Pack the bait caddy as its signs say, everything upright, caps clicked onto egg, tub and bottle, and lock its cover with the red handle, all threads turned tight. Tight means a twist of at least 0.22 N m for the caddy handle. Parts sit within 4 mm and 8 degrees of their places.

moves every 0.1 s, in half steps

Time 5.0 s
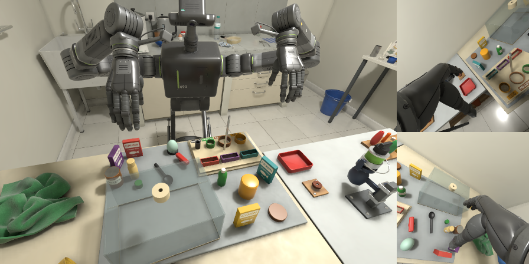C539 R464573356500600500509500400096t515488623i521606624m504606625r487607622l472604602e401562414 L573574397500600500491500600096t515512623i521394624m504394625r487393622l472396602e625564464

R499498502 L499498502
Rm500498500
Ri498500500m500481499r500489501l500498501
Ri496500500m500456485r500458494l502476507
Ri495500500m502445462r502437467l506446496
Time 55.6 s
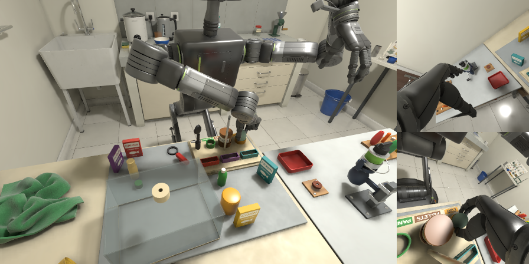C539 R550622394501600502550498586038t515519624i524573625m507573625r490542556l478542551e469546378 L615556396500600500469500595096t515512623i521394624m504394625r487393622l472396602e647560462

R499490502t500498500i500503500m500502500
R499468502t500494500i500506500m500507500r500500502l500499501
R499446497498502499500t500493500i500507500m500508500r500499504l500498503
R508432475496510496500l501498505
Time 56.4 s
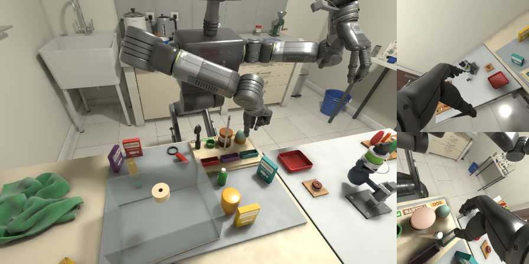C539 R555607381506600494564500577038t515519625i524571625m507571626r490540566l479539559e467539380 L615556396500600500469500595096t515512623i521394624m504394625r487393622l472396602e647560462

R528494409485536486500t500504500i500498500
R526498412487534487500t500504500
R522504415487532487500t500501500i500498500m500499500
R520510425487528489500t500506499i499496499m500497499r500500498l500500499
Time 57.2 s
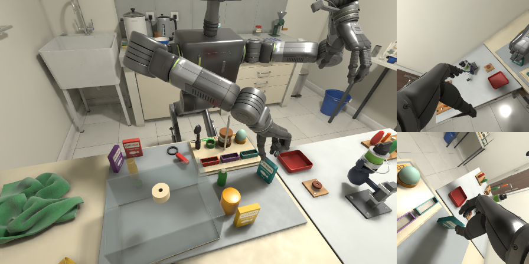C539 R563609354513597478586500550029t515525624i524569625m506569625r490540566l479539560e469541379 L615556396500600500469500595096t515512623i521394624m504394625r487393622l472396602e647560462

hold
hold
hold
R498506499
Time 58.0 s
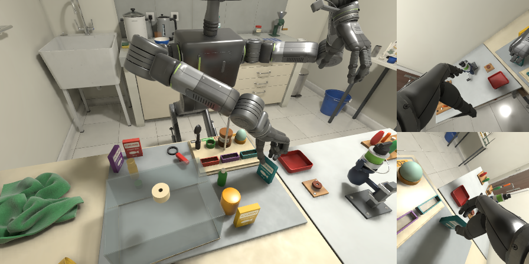C539 R563614354513597478586500551028t515525625i524568625m506568625r490540566l479539560e469544378 L615556396500600500469500595096t515512623i521394624m504394625r487393622l472396602e647560462

R497522501t500503500m500498500
R497516501t500505500i500495500m500495500
R497510501
Rt500504500i500495500m500495500
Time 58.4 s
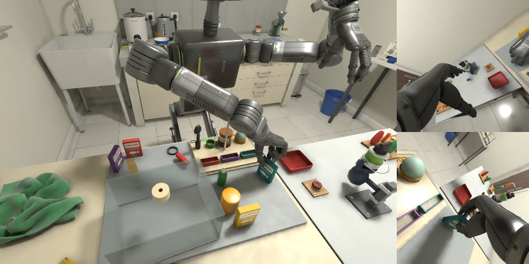C539 R563617354513597478586500551018t515531624i524563625m506564625r490540566l478539559e469546378 L615556396500600500469500595096t515512623i521394624m504394625r487393622l472396602e647560462

Rt500504500i500495500m500495500
Rt500504500i500495500m500495500
Rt500499500i500495500m500495500
Rt500504498i499499499m500499499
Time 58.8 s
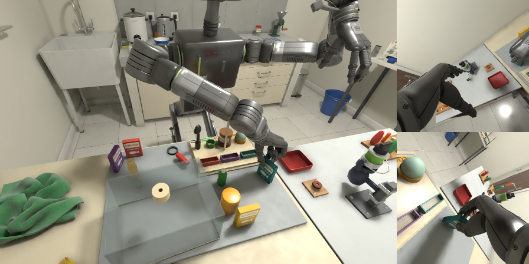C539 R563617354513597478586500551013t515531625i524559626m506559626r490540566l478539559e469546378 L615556396500600500469500595096t515512623i521394624m504394625r487393622l472396602e647560462

Rt501512496i499497498m500497498r500500498l501500498
Rt502520494i499495498m500495497r500500497
Rt501517495i499493498m500493497l501501497
Ri499492497r500500497
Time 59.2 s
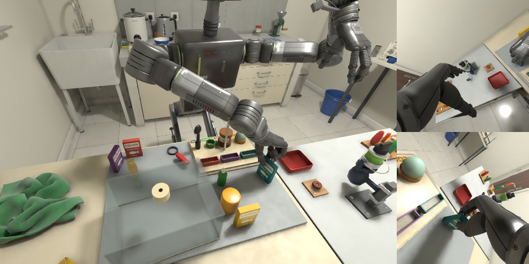C539 R563617354513597478586500551011t516535624i524561625m507560625r490540563l479540557e469546378 L615556396500600500469500595096t515512623i521394624m504394625r487393622l472396602e647560462

Ri498491497m499492496r500500497l501500498
Rr500500497l500500498
R498496504r500500497l500500498
hold
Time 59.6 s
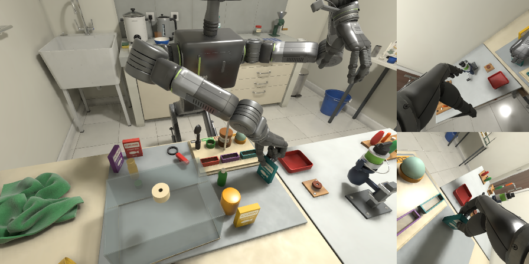C539 R563617354513597478586500551011t515534624i523560625m506560625r490540560l479540554e469546378 L615556396500600500469500595096t515512623i521394624m504394625r487393622l472396602e647560462

Rr500501497l500501498
hold
hold
R496472504499490502500r499501499l500501498
R495448511497478505500
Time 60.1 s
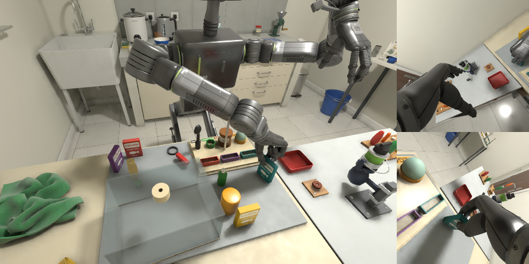C539 R563616355513597478585501553011t515534624i523560625m506560625r490541557l479541552e469545378 L615556396500600500469500595096t515512623i521394624m504394625r487393622l472396602e647560462

R492442516496464509500e516478508
R488460523494454513500r500501499
R487472527493448514500
R486480529493446514500
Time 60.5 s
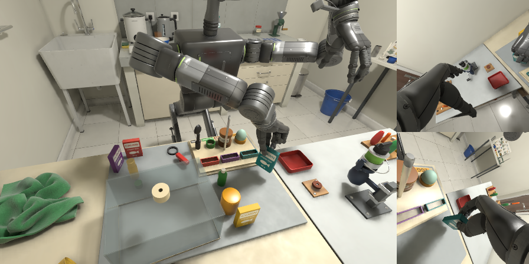C539 R561607358512597478566509575011t515534624i523560625m506560625r490542556l478542551e473542379 L615556396500600500469500595096t515512623i521394624m504394625r487393622l472396602e647560462

R486484529493444514500
R486484529493446514500
R484484532493446514500
R484484532491446513500
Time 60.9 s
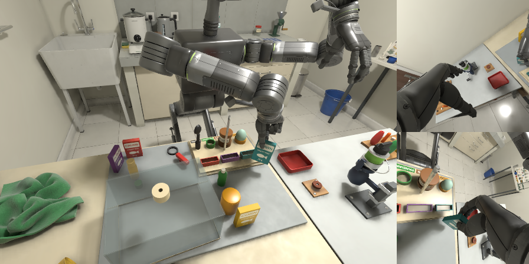C539 R559604364512597477533518593011t515534624i523560625m506560625r490542556l478542551e479541380 L615556396500600500469500595096t515512623i521394624m504394625r487393622l472396602e647560462

R483486534491446513500
R482488536493446514500
R482492540493448514500
R481498542493450514500
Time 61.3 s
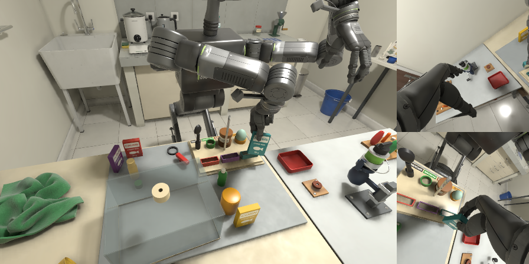C539 R556603371511596476495524597011t515534624i523560625m506560625r490542556l478542551e484539382 L615556396500600500469500595096t515512623i521394624m504394625r487393622l472396602e647560462

R483506538495456511500
R484512532496466509500
R488510519497480505500
R494502508
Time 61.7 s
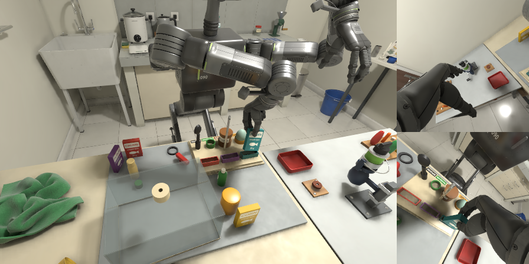C539 R553604377511596476470527592011t515534624i523560625m506560625r490542556l478542551e486538383 L615556396500600500469500595096t515512623i521394624m504394625r487393622l472396602e647560462

hold
hold
R497500501
R497506501500502500500
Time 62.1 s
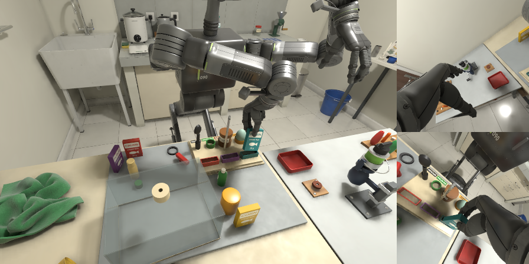C539 R553605377511596476470526592011t515534624i523560625m506560625r490542556l478542551e486538383 L615556396500600500469500595096t515512623i521394624m504394625r487393622l472396602e647560462

R497510501500504500500
R498510504
R499506506
R499502511
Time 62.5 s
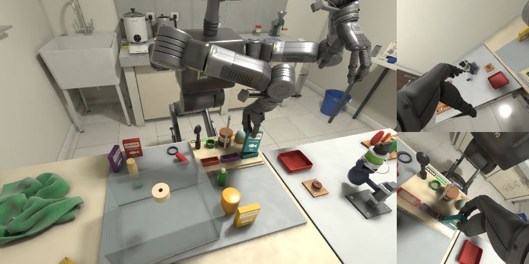C539 R554607377510596476471526592011t515534624i523560625m506560625r490542556l478542551e486539383 L615556396500600500469500595096t515512623i521394624m504394625r487393622l472396602e647560462

R500500513
R503500508503502499500
R504502500506502501500
R502504492511502501500
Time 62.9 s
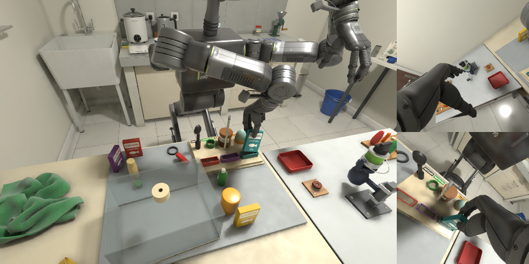C539 R554607378510597478472524593011t515534624i523560625m506560625r490542556l478542551e487539383 L615556396500600500469500595096t515512623i521394624m504394625r487393622l472396602e647560462

R501504489513500500500
R497502487516500499500
R497502487516500499500
R497502487517500497500
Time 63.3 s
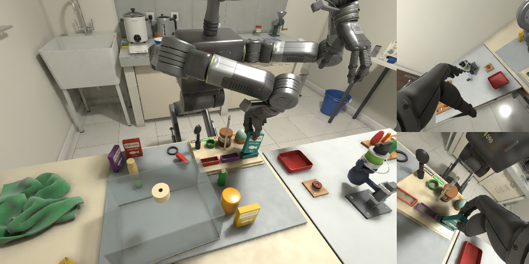C539 R554608376510599489472514595011t515534624i523560625m506560625r490542556l478542551e489544382 L615556396500600500469500595096t515512623i521394624m504394625r487393622l472396602e647560462

R495504488513500496500
R492504489514502494500
R492504489513502493500
R491506491513500493500
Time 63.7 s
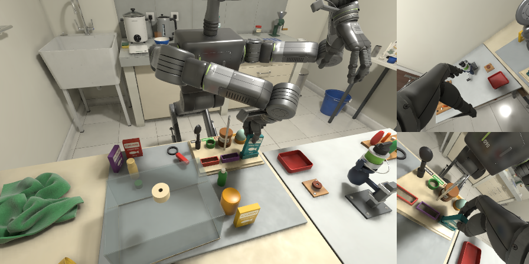C539 R554610374514599498473506596011t515534624i523560625m506560625r490542556l478542551e488549380 L615556396500600500469500595096t515512623i521394624m504394625r487393622l472396602e647560462

R491506491510500494500
R492506494508500493500
R491508496507500490500
R489508495507500490500
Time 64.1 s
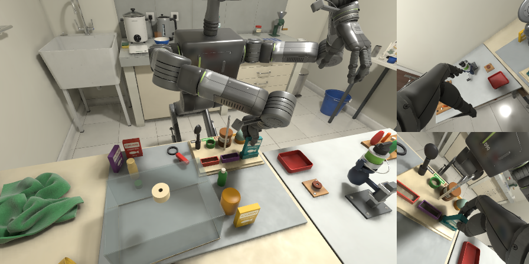C539 R553612373519598504473501596011t515534624i523560625m506560625r490542556l478542551e486552379 L615556396500600500469500595096t515512623i521394624m504394625r487393622l472396602e647560462

R489506495509500491500
R490506493509500491500
R491506496508500493500t500515495i499492497m500493497r500501499e495506497
Re498502499
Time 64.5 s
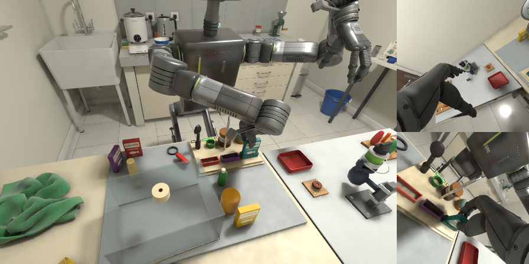C539 R551613372524597510473497596011t515534624i523560625m506560625r490543556l478542551e483554378 L615556396500600500469500595096t515512623i521394624m504394625r487393622l472396602e647560462

hold
R497498501
hold
Rt501513496i499493498
Rt500505498i500497499m500497499
R499496502t500499500i500501500m500501500
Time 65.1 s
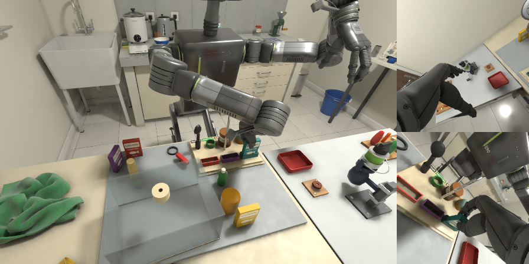C539 R551613371524597510473497596012t515533624i524560625m507560625r490543556l478542551e483554378 L615556396500600500469500595096t515512623i521394624m504394625r487393622l472396602e647560462

R499494502t500499500
R497494501t500499500i500502500m500502500
R497494501t500498500i500502500m500502500
R496492503t500499500i500501500m500501500
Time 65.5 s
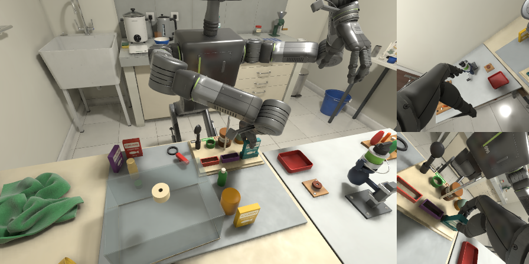C539 R551612371524597510473497596016t514531624i524563625m507563625r490543556l478542551e483554378 L615556396500600500469500595096t515512623i521394624m504394625r487393622l472396602e647560462

R495472502t500494500i500507500m500506500r500499502l500499501
R494446499500504500500t500488500i500512500m500512500r500498506l500498505
R482418491500512500500t500483500i500517500m500516500r500499504l500499504
R468402484500524500500t501481500i500518500m500518500r500497504l501498504
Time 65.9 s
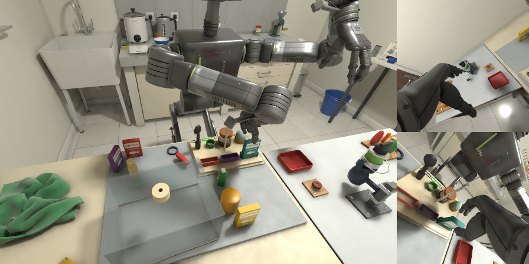C539 R549601370525597508479497598044t514518624i524577625m507577625r490541560l478540555e481550378 L615556396500600500469500595096t515512623i521394624m504394625r487393622l472396602e647560462

R453402479500534500500t501483500i500516500m500516500r500499505l501499504
R443410476500538500500
R426428479500540500500t500494500l500501503
R411444485499540502500r500500502l500500502e392462515
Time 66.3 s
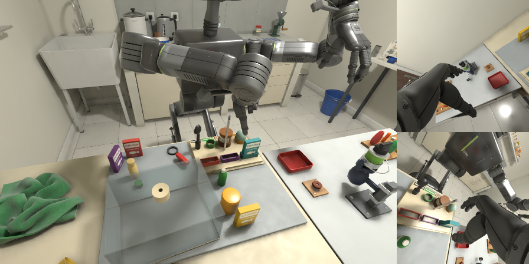C539 R537585365526597501505498600071t515504624i524590625m507590625r490540565l479539559e466541379 L615556396500600500469500595096t515512623i521394624m504394625r487393622l472396602e647560462

R396462493499542502500l500500501e377468522
R388474500500540500500r500500501
R382488504500540500500
R380492503500540500500
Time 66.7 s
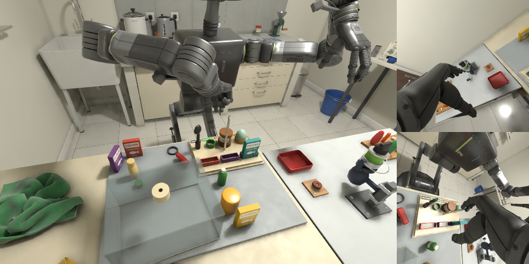C539 R516581365525597493532498595071t515503624i524590625m507590625r490540566l479539559e440537385 L615556396500600500469500595096t515512623i521394624m504394625r487393622l472396602e647560462

R382498504500540500500
R383502506502540501500
R386510510501540503500e389528565
R387514511499542502500e397532572
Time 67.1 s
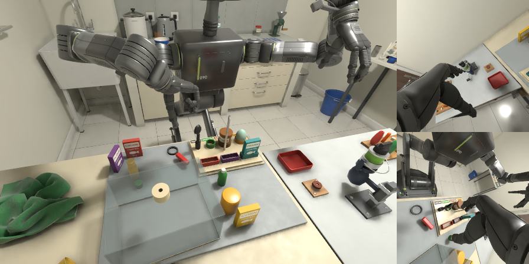C539 R493582366521597487557498582071t515503624i524590625m507590625r490540566l479539559e416541396 L615556396500600500469500595096t515512623i521394624m504394625r487393622l472396602e647560462

R393520514499540502500
R396526515500540500500
R402534518501540503500
R403540519501540503500
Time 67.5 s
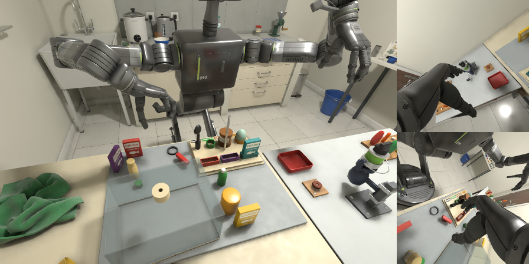C539 R472588369516597482578499563071t515503624i524590625m507590625r490540566l479539559e398552412 L615556396500600500469500595096t515512623i521394624m504394625r487393622l472396602e647560462

R410548520501540503500
R414554520499540502500
R420560522499540502500
R424564522499538502500
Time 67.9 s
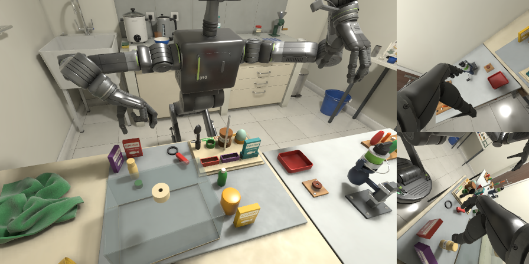C539 R455600373510597477592499539071t515503624i524590625m507590625r490540566l479539559e387570428 L615556396500600500469500595096t515512623i521394624m504394625r487393622l472396602e647560462

R437560520500534500500
R450552515500528500500
R469534509499518502500
R488514505
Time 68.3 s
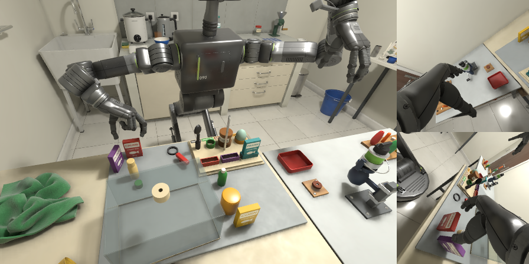C539 R445609375506597476597500523071t515503624i524590625m507590625r490540566l479539559e385582441 L615556396500600500469500595096t515512623i521394624m504394625r487393622l472396602e647560462

Re503510499
hold
hold
hold
hold
